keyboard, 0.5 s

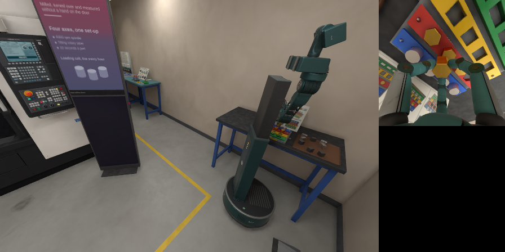R 1000 669 1288, 0 100 0, -91 0 42, 30, tips 0 -23 152, 20 11 152, -21 12 151. Base. Camera 775, 2 50 87, 100 -4 0

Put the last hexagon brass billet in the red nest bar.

> a90 f3 w64 q9 x15
